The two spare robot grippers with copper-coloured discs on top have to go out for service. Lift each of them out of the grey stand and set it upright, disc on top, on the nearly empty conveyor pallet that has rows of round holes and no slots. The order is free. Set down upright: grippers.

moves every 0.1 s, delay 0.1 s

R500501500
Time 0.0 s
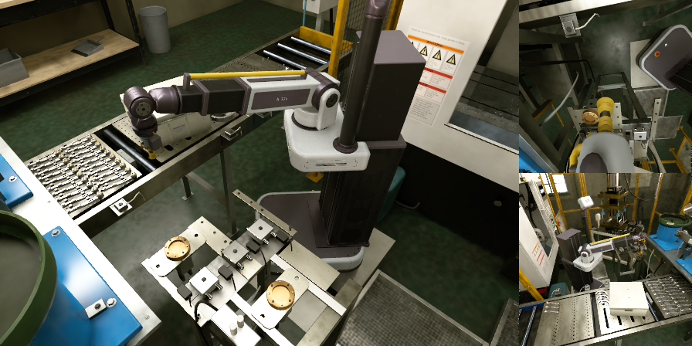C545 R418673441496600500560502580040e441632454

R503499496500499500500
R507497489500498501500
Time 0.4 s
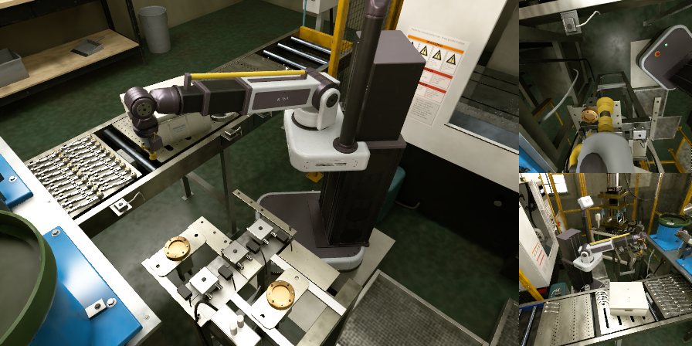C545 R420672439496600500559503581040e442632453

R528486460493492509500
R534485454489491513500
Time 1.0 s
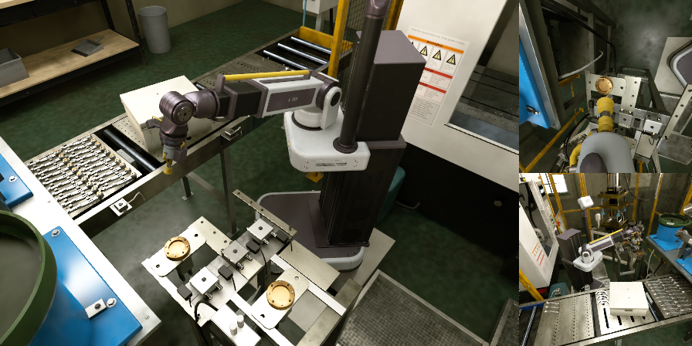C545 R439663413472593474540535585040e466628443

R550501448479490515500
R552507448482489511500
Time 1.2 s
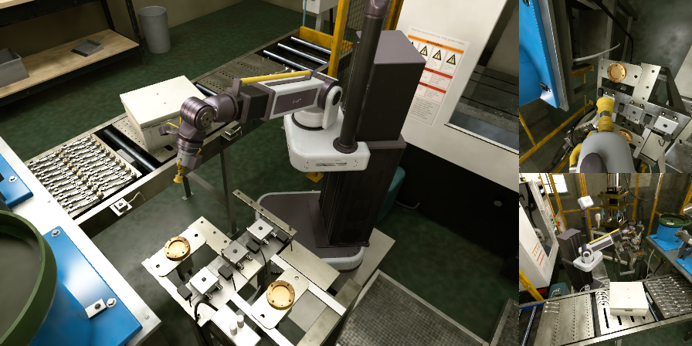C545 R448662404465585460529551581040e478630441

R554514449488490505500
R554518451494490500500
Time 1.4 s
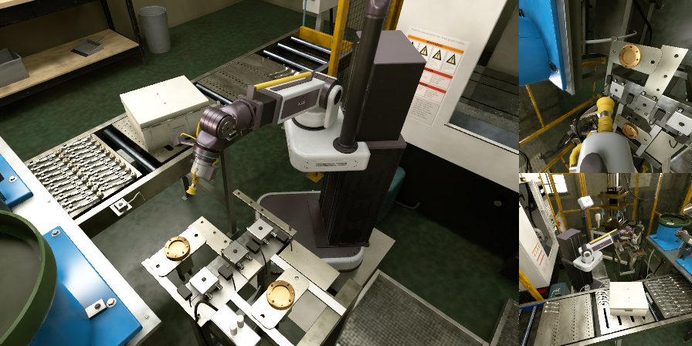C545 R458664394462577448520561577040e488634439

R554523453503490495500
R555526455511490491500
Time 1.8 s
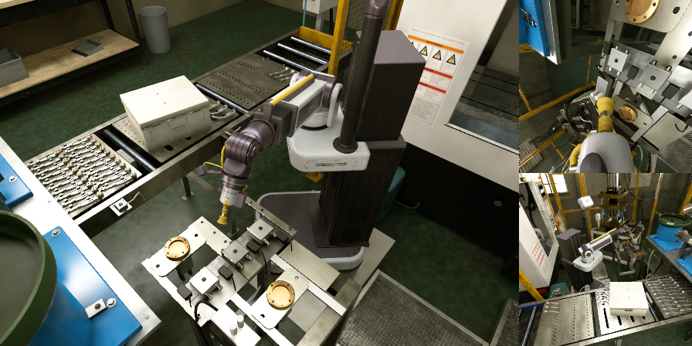C545 R479672376475582449514555582040e501640425

R551529465526492487500
R550529467527492489500
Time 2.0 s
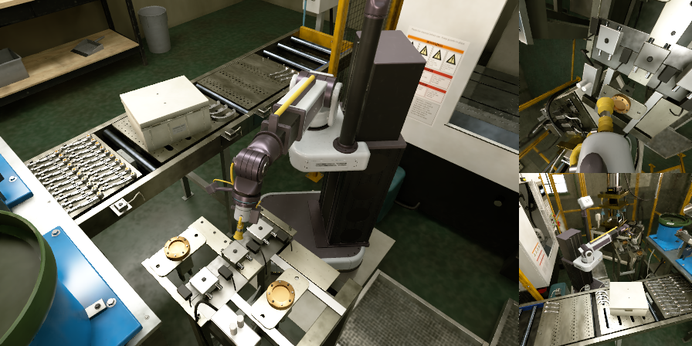C545 R489678369484591462514540590040e505640413

R549530469525493490500
R547531472522493492500
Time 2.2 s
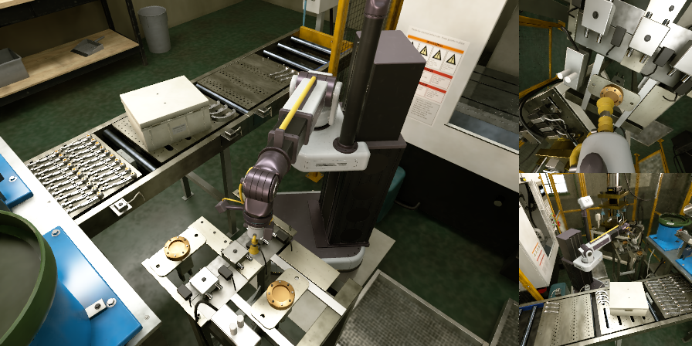C545 R499683363492597478511523597040e509642400

R541530477517494495500
R533528482512494497500
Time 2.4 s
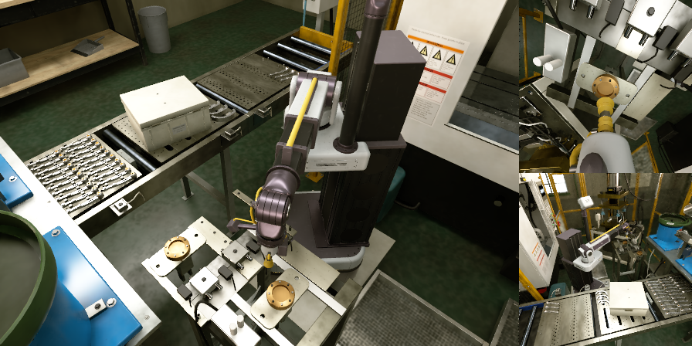C545 R508689357498600492508508599040e514645388

R524522487506496498500
R515517492503497499500
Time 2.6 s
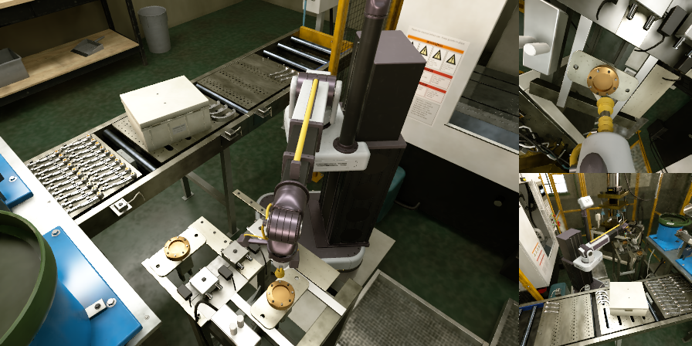C545 R514694354499600499504501600040e519649380

R509510495
hold
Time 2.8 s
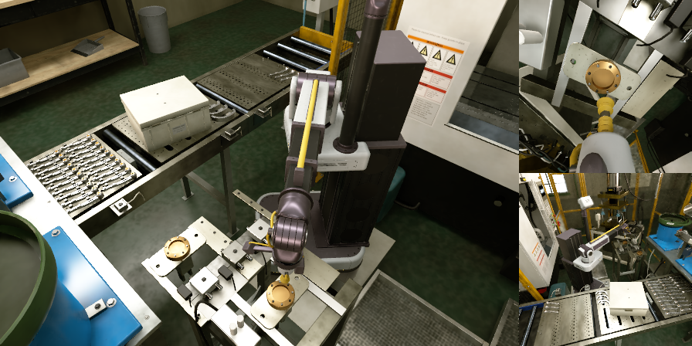C545 R516697353500600500503500600040e521652377

hold
hold
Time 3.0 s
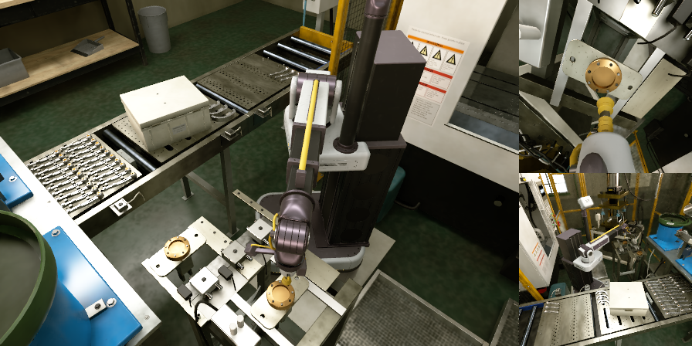C545 R517697352500600501502500600040e522653377

hold
hold
R500502500
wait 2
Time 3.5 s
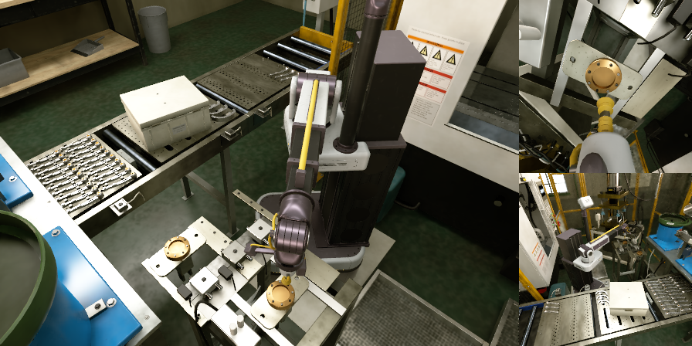C545 R517697352500600500502500600040e522653377

hold
R498508500
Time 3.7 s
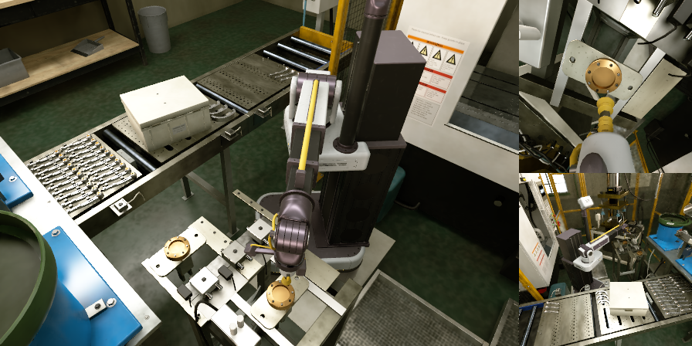C545 R517697352500600500502500600040e522653377

R497515500
R494525499
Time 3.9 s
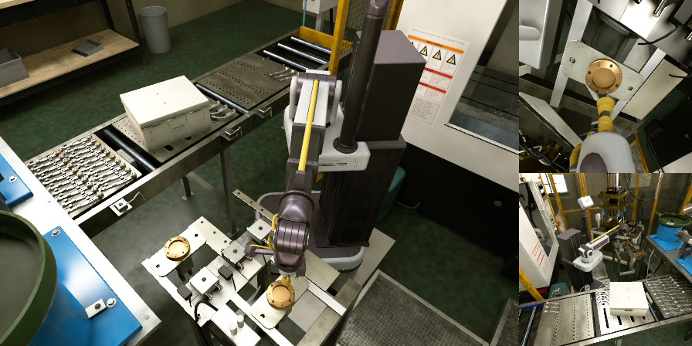C545 R516699352500600500502500600040e522654377

R494530499500500500460
R494530499
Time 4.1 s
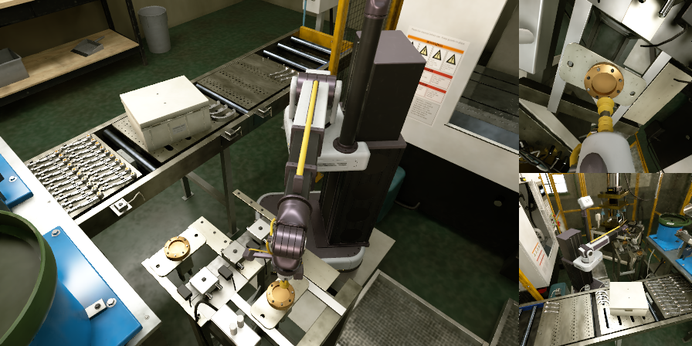C545 R515704352500600500502500600040e521657377

R497526500
R498519500
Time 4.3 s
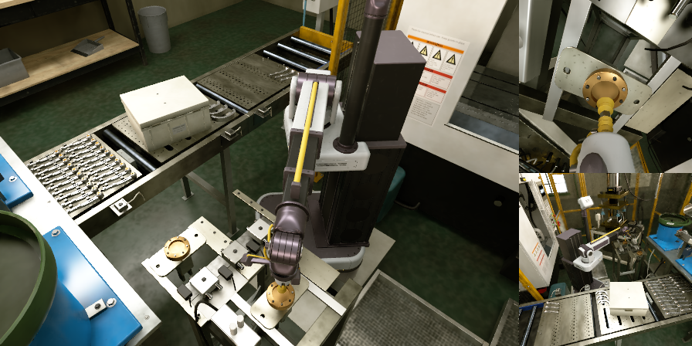C545 R514709352500600500502500600000e520662376

R499514500
R500509500
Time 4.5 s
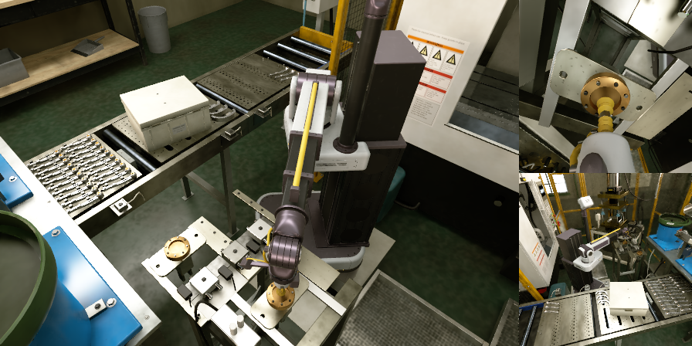C545 R514713352500600500502500600000e519666376

R500507500
hold
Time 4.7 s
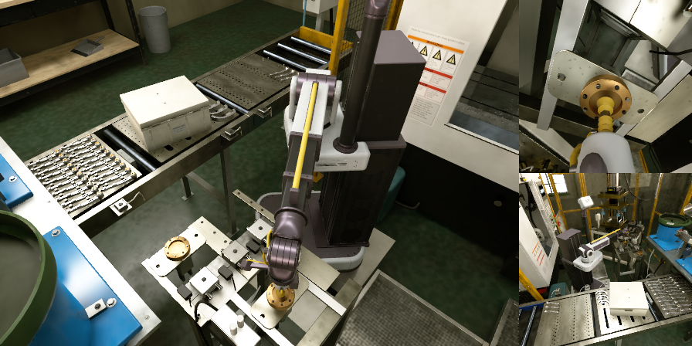C545 R514714352500600500502500600000e519667376

hold
R501499500
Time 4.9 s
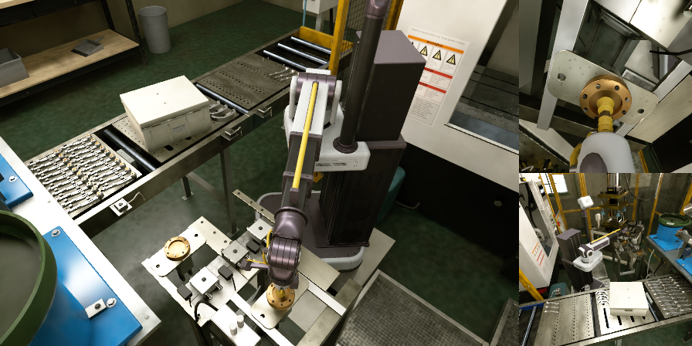C545 R514714352500600500502500600000e519667376

R501494500
R501483500
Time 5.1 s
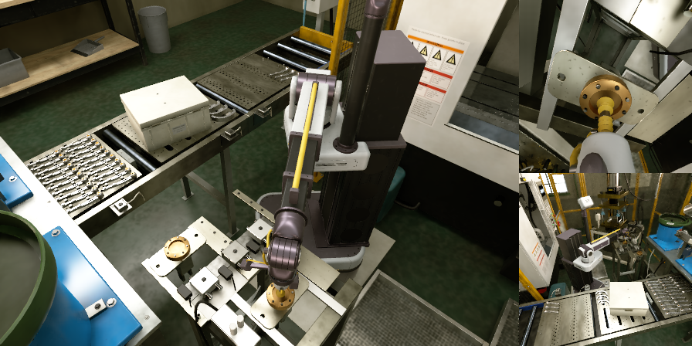C545 R514714352500600500502500600000e519667376

R500470500
R500458500
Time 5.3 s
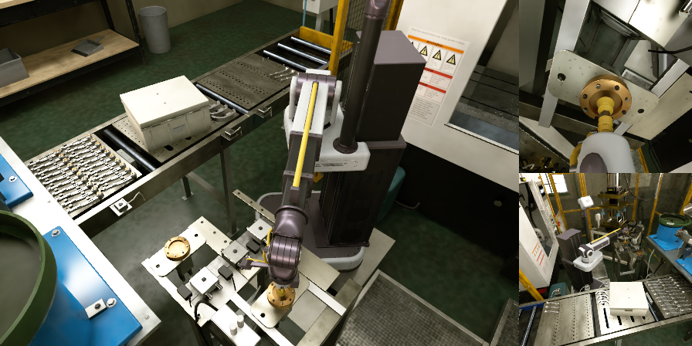C545 R514711352500600501502499600000e519666376

R500448500
R500440500
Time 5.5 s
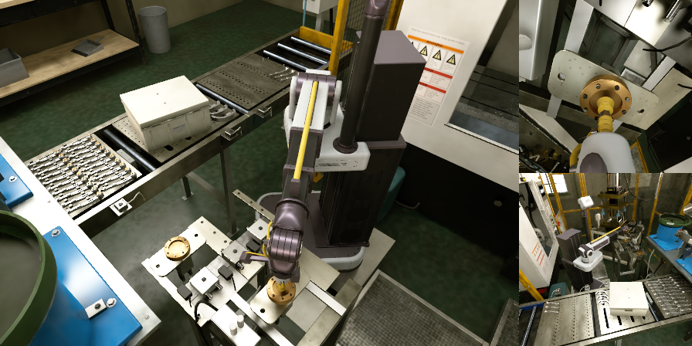C545 R514703352500600501502499600000e519659376

R500436500
R500435500
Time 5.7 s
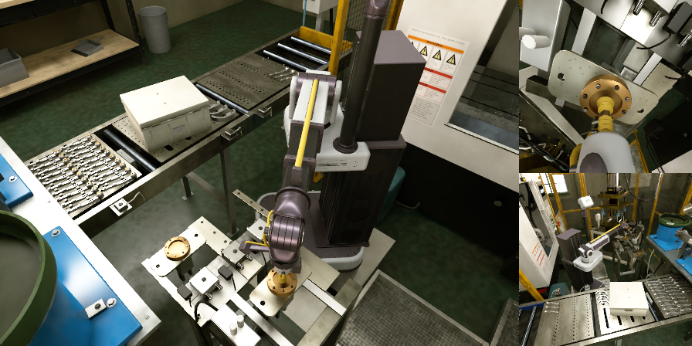C545 R514691352500600501502499600000e519650376

R501435500
R501435500
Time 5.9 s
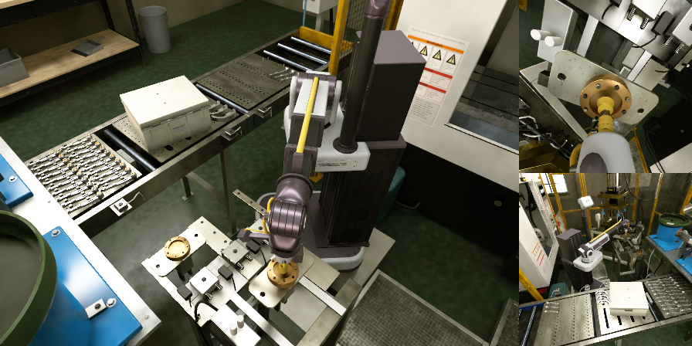C545 R514679352500600501502499600000e519639376

R500436500
R497435501
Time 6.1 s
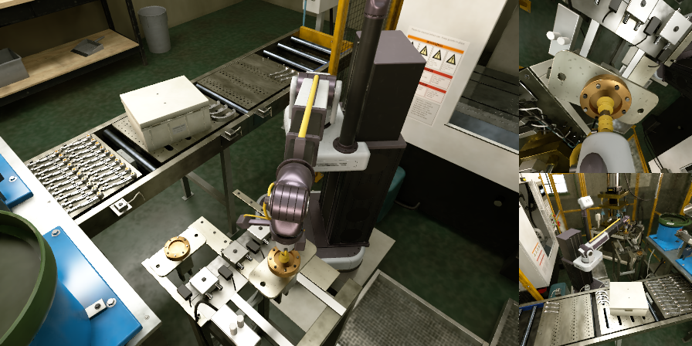C545 R514666352500600501502499600000e519629376

R492436503
R483439505
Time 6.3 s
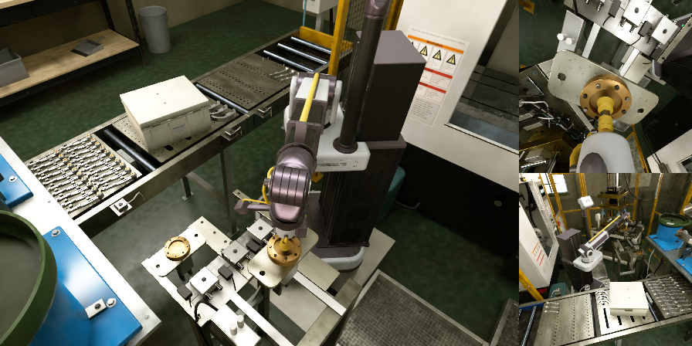C545 R513654352500600501502499600000e519618375

R472447508500501500500
R458463513500503500500
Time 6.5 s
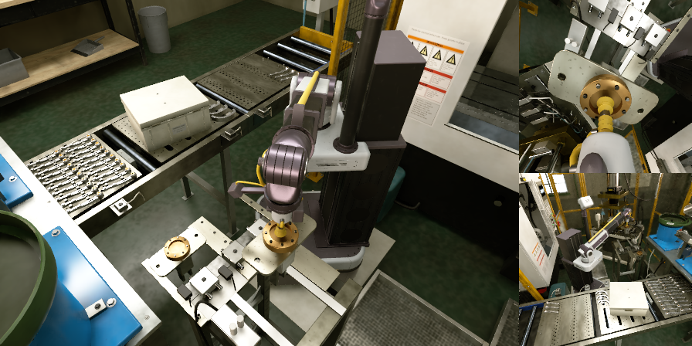C545 R510643353500600500502500600000e517608375

R449480518500505500500
R442493522500506500500
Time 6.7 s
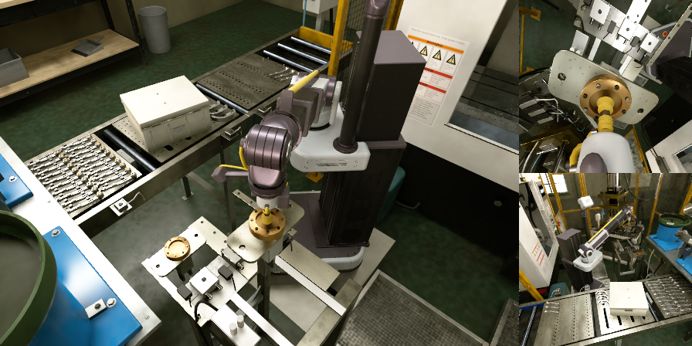C545 R501636356500600500505500600000e510600377

R441497525500507500500
R443499527500507500500
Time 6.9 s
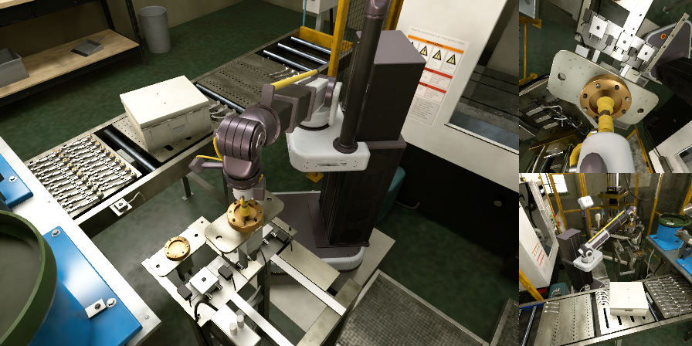C545 R490636360500600500509500600000e500599380

R444499529500507500500
R444499531500507500500
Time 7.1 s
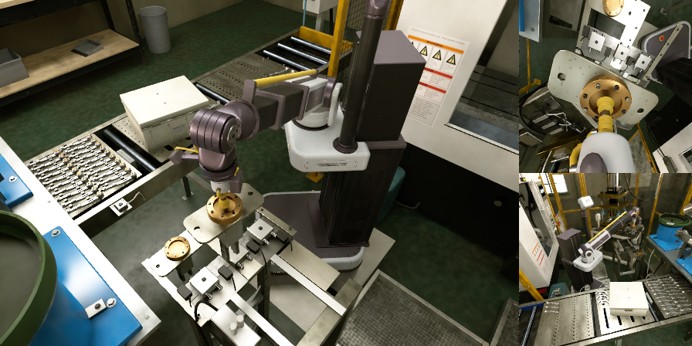C545 R479636365500600500514500599000e491599385

R445499532500507501500
R446499535500507501500
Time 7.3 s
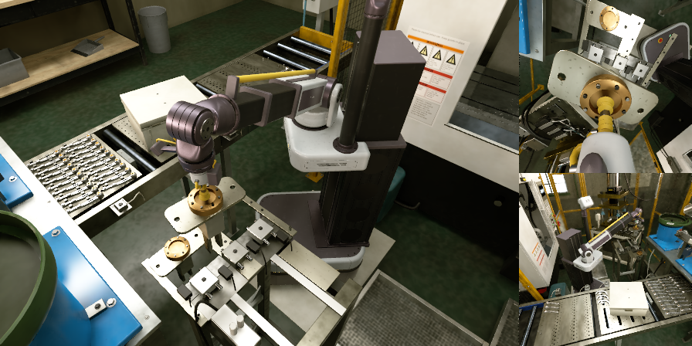C545 R468636371501600500518500598000e481599390

R448499536500507500500
R449499538500507500500
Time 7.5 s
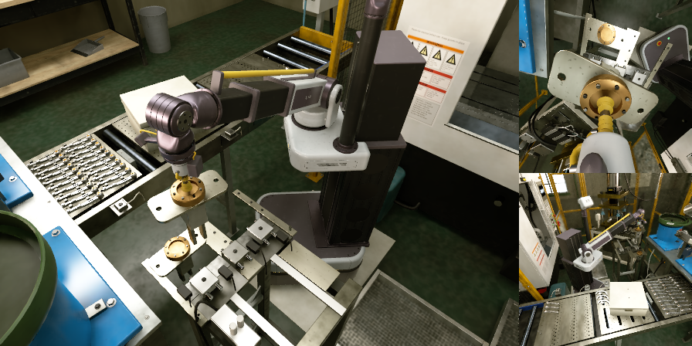C545 R457636378500600500523500597000e472600396

R451499540500507500500
R452499542500507501500
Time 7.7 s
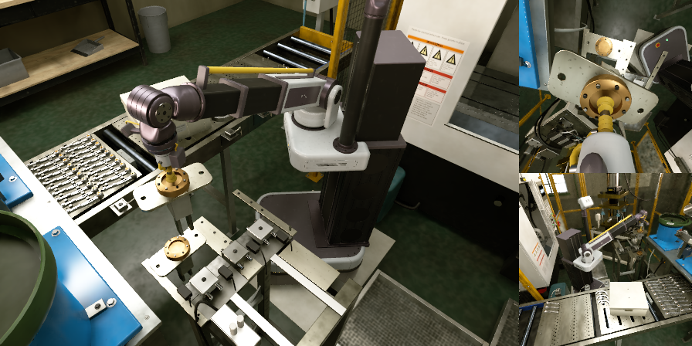C545 R448637385500600500527500596000e463600402

R455499542500507500500
R460498539500506500500
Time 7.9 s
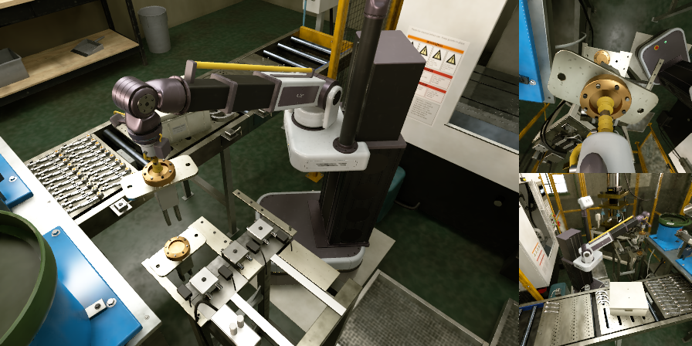C545 R438637393500600500532500595000e455600409

R466498535500505500500
R476498526500504501500
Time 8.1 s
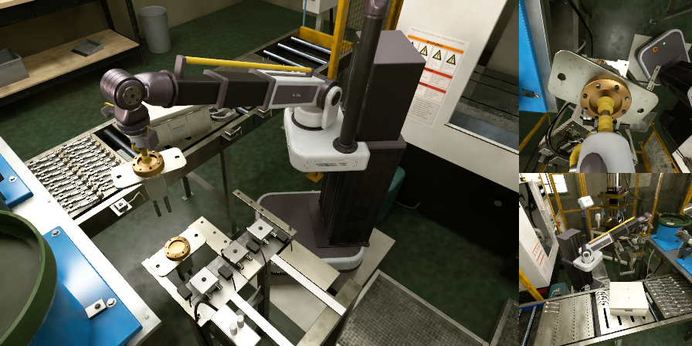C545 R430637401501600500536500593000e448600416

R485498518
R493498509500502500500
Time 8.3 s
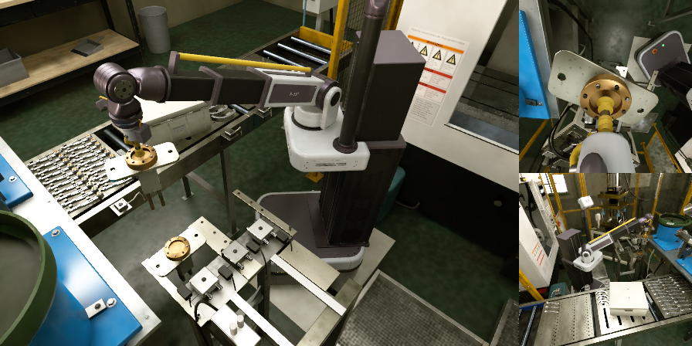C545 R426637406500600500538500592000e443600421

hold
hold
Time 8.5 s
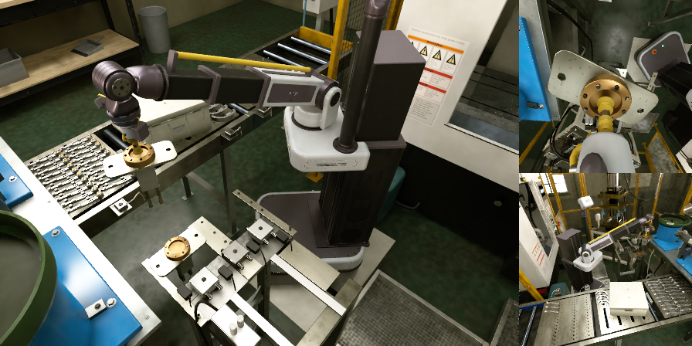C545 R425637407500600500539500592000e442600423

hold
hold
hold
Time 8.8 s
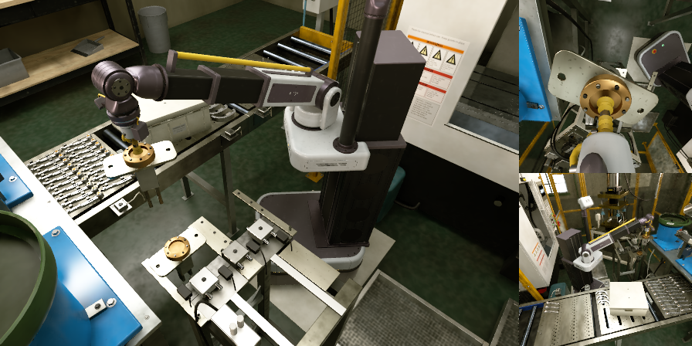C545 R425637407500600500539500592000e442600423

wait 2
R495498508
R488498516500502500500
R478498530500504500500
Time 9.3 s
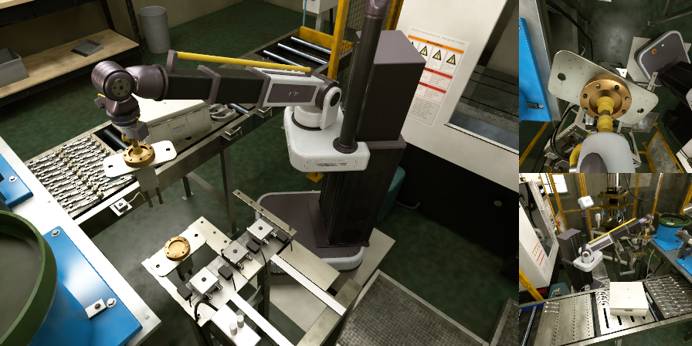C545 R424637408500600500539500592000e441600423

R470498540500506500500
R463498554500507500500
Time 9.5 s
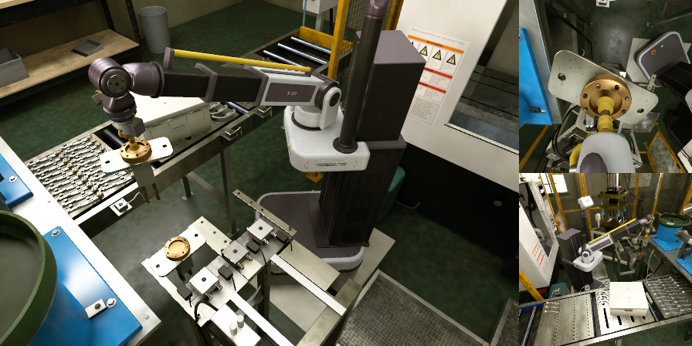C545 R420637412500600500541500591000e438600427

R458499563500508501500
R459499569500509501500
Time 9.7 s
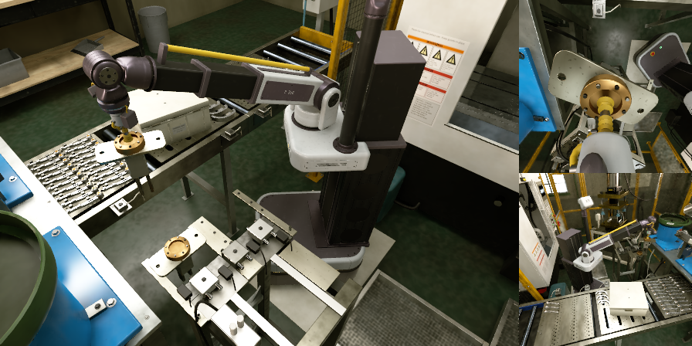C545 R413637422500600500545500589000e432601436

R461499571501509500500
R465498573501509500500
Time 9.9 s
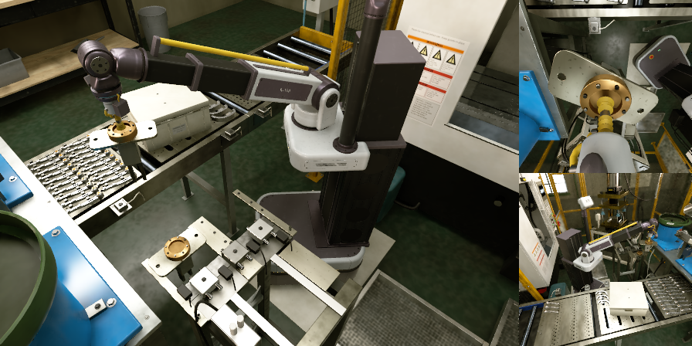C545 R405638435500600500550500586000e425601447

R468498575500509500500
R472499577500509501500
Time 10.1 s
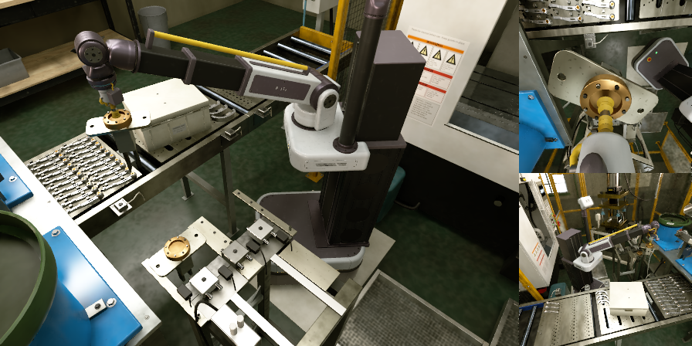C545 R398638449500600500556500583000e418601459

R475499578500509500500
R478499579501509500500
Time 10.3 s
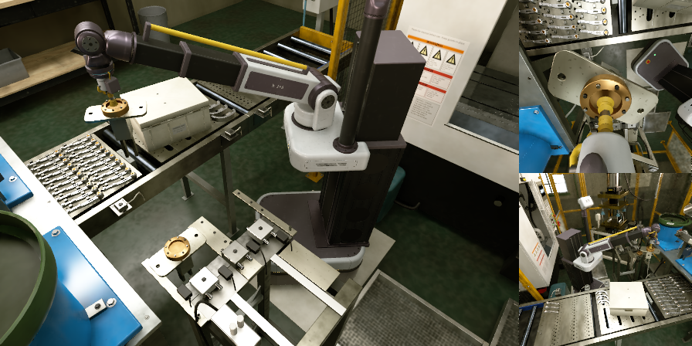C545 R392638464500600500561500580000e414601472

R482498579500509500500
R486498580500509500500
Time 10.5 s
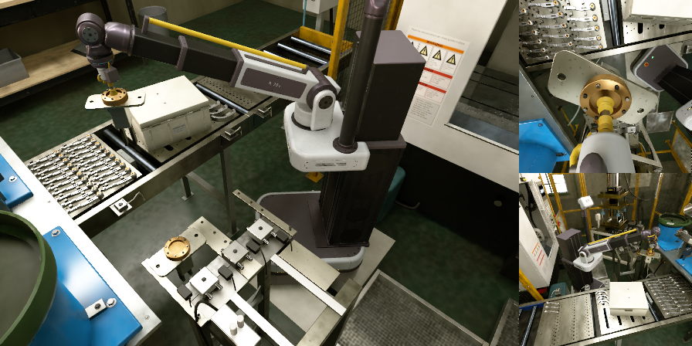C545 R387638479500600500565500576000e410601485

R490498580500508500500
R493498581501508500500
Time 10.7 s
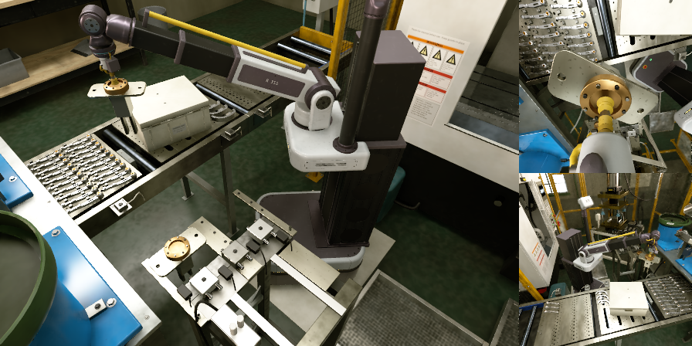C545 R384638495500600500570500572000e407601499

R496498582501509500500
R501498582500509500500
